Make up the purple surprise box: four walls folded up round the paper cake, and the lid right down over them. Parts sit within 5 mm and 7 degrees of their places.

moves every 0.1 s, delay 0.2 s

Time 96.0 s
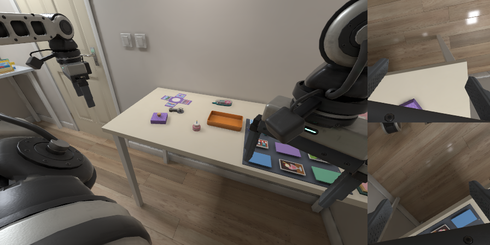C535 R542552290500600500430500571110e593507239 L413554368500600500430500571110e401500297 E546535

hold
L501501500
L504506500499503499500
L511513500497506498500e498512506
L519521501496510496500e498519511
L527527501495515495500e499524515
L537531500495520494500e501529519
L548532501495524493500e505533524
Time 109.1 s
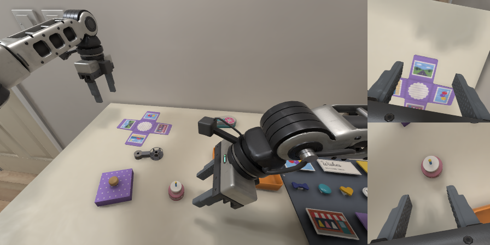C538 R508574292451586510520500598051e607526280 L430559370500600500519500598071e413520301 E505538

R488500505
R479500509
R473500512
R476500510
R484500507e485496510
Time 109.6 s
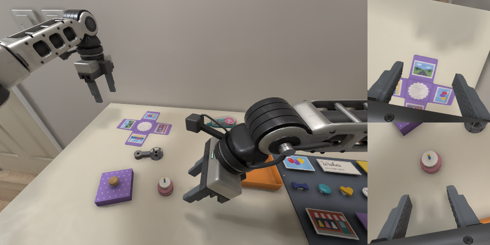C538 R500574295451587510519500598051e599526286 L430559370500600500519500598071e413520301 E505538

R492499504 Le500498500
hold
R500500500
hold
hold
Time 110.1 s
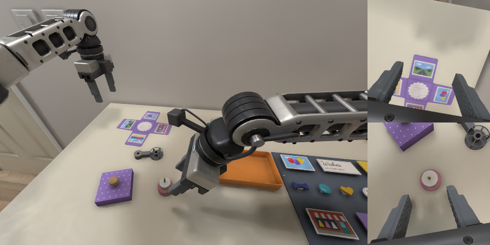C538 R496574297451587510520500598051e595524289 L430559370500600500519500598071e413519301 E505538

hold
R492500502
R485499505
R481499507
R483500506
R489500504
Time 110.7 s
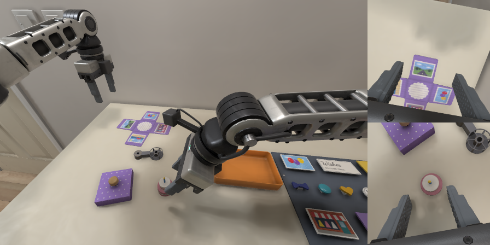C538 R492574298451587510520500598051e590524292 L430559370500600500519500598071e413519301 E505538

hold
hold
hold
R500504500
R500508500
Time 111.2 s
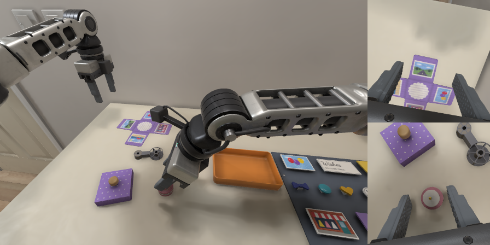C538 R488574300451587510520500598051e587524293 L430559370500600500519500598071e413519301 E505538

R500515500
R500521501
R500523501
R500520500500500500497
R500513500
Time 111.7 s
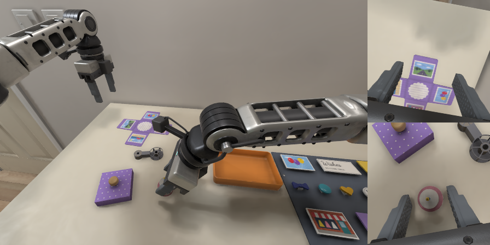C538 R488583300451587510520500598051e587529293 L430559370500600500519500598071e413519301 E505538

R500508500500500500497
hold
R500501500500500500497
hold
R500500500500500500497
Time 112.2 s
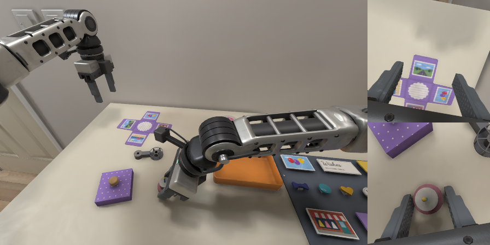C538 R488587300451586510519500598042e587532293 L430559370500600500519500598071e413519301 E505538

hold
R500500500500500500497
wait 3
R500499500
R500496500
R500492501
R499487503500501500500
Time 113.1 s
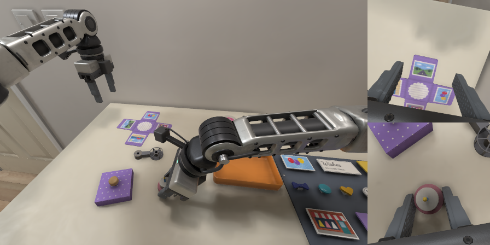C538 R488586300451586510519500598039e587531293 L430559370500600500519500598071e413519301 E505538

R496483508500503500500
R491485521500507500500
R486489535500512500500
R481494546500517500500
R477498553500519500500e465496511
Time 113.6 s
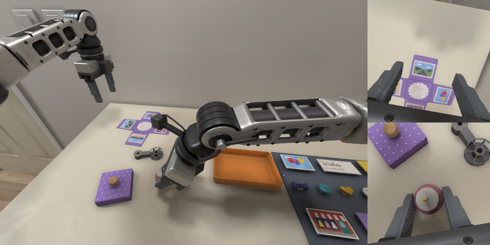C538 R485580307452587513527500596039e582528295 L430559370500600500519500598071e413519301 E505538

R476500557500520500500e461497510
R477500558501521500500e460499508
R478501557501521500500e456499506
R478501556501520500500e453502504
R479503552501517500500e453504500
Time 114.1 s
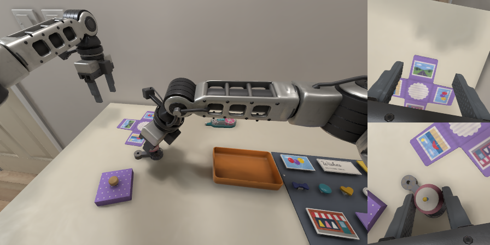C538 R473578335460587529559500581039e562526300 L430559370500600500519500598071e413519301 E505538

R481506546501514500500
R484508538501511500500
R487507531501508500500
R492505522501505500500
R495504513
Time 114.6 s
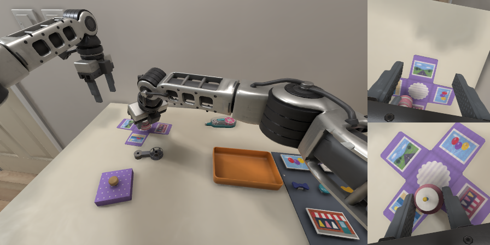C538 R463581359469587539578500562039e537530297 L430559370500600500519500598071e413519301 E505538

R498502506
hold
hold
R500503501500501500500
R499505501
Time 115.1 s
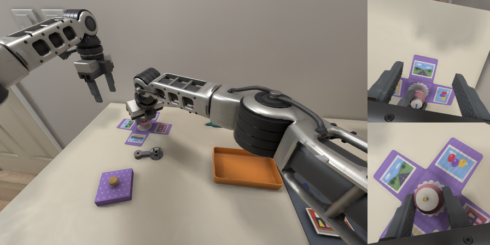C538 R461582364470587540580500560039e532531296 L430559370500600500519500598071e413519301 E505538

R499508500
R500509500
R500507501
R500504501500500500528
hold
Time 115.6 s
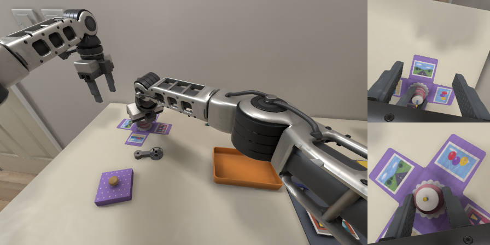C538 R460586365471587540581500559039e531533295 L430559370500600500519500598071e413519301 E505538

hold
R500500500
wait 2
R503498495
R506495489
R509492483503502501500
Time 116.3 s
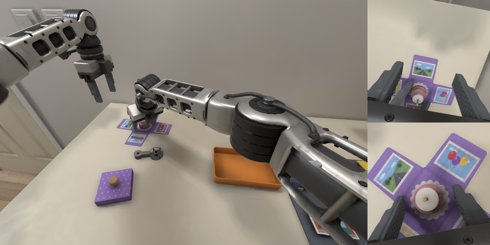C538 R460586364471587540581500559067e532533296 L430559370500600500519500598071e413519301 E505538

R507491478506506502500 L500501500
R499493476509511504500 L502506500
R491496475513515506500 L504513499
R486499475516518507500 L507525498
R484499476516519508460 L509535498
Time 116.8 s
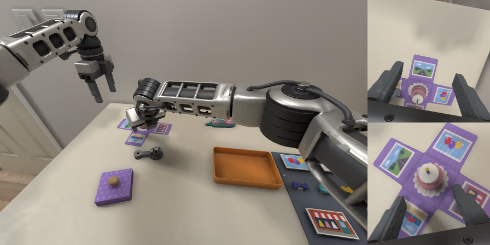C538 R462582354472580553587497549067e544527299 L431561370500600500519500598071e413521301 E505538

R485502480515517508460 L511540498
R489506484512514506466 L511540498
R494510490507509504500 L510536498500499500500
R497512496503504502500 L508531498e501510501
R499510499 L506523499e501507500
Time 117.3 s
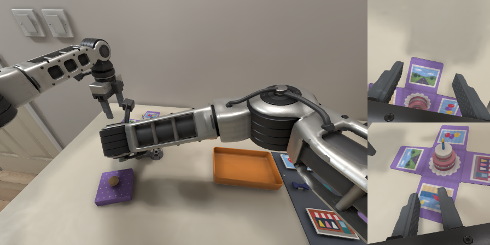C538 R456584343483560578598500522022e534531296 L436580369500600500519500598071e412531301 E505538

R500507500 L503516500
L501510500
L500506500
hold
hold
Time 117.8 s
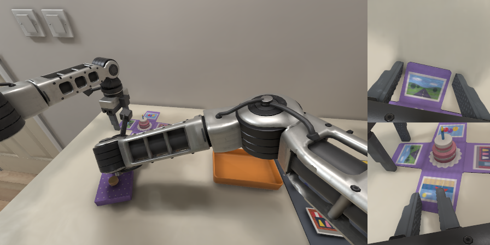C538 R455586343484558580598500520022e533532296 L438589368500600500518500598071e412533301 E505538

hold
R500503500
hold
hold
hold
L500502500
L500501500500500500489
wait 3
L500501500500500499500
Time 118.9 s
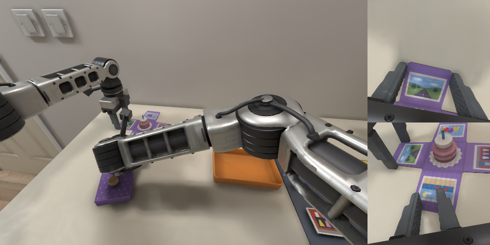C538 R455586343484558580598500520022e533532296 L438589368500600500518500598062e412533301 E505538

L500501500499500496500
L500500500499500492505
L500500500499500494500
hold
L500501501500500504500
L500502501501500508500
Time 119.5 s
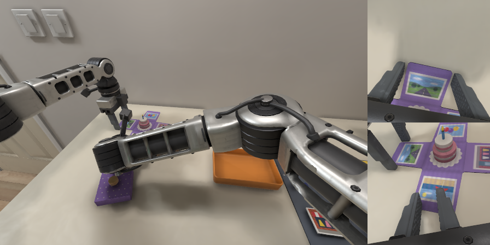C538 R455586343484558580598500520022e533532296 L438588368508600499518500598067e411534300 E505538

L500501501502500506493
hold
L499501500
hold
L499500500
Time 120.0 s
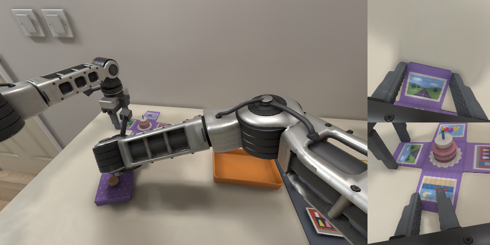C538 R455586343484558580598500520022e533532296 L438589368500600500518499598062e412533301 E505538

L499498500
L500495500
L501493500
L502492500
L503491500
L504489500
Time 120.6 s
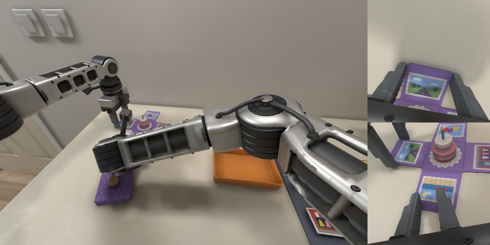C538 R455586343484558580598500520022e533532296 L438586368500600500518499598062e412532301 E505538

L506488499
L507489499
L508490499
L510491499
L511492498
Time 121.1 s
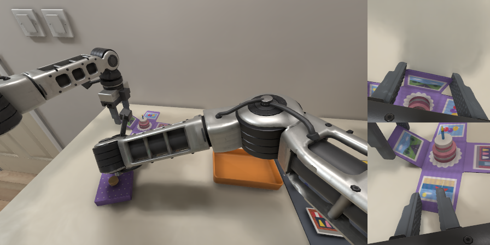C538 R455586343484558580598500520022e533532296 L441581368500600500518500598062e413530301 E505538

L512493498
L511495498
R501503500 L508497499
L504499500
hold
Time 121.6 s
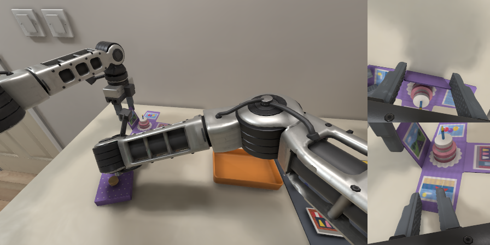C538 R455586343484558580598500520022e533532296 L447577366500600500518500598062e414529302 E505538

hold
hold
L500500500500500500509
hold
hold
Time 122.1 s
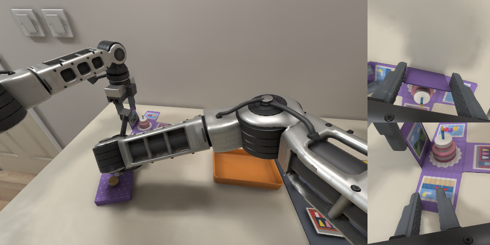C538 R455586343484558580598500520022e533532296 L448577366500600500518500598072e415529302 E505538

hold
L504502500
L512503498
L526504495e510499505
L540505493e517499507
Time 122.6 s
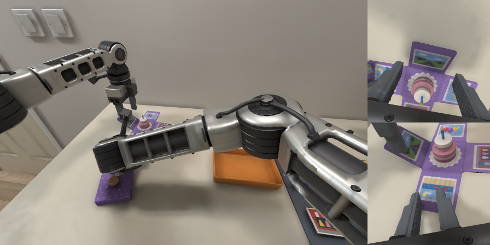C538 R455586343484558580598500520022e533532296 L450577366500600500518500598071e416529303 E505538

L548507491
L549510490
L546512491
L542514493
L532515494
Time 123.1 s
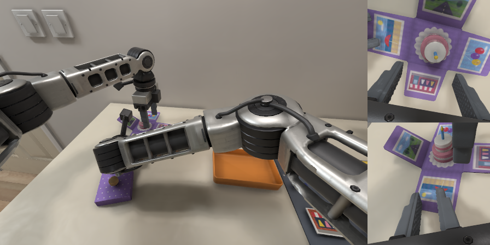C538 R455587343484558580598500520022e533532296 L474582362500600500518500598071e427531307 E505538

L520515496
L510513498
L504509500
L501505501
hold
